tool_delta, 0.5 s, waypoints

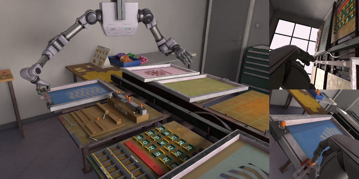R -686 612 1473, 0 100 0, 58 0 82, 6, tips 16 31 108, 22 61 108, 5 43 74, -11 40 66, -27 38 59. L 376 386 1491, 62 74 -28, 13 26 96, 96, tips 15 12 123, 26 -105 124, 5 -106 125, -16 -106 122, -40 -102 103. Base. Camera 668, 0 36 93, 100 0 0

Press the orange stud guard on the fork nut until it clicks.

R498504509500500500501t500500500i500502503m500500500r500501499l500500500 L500500500
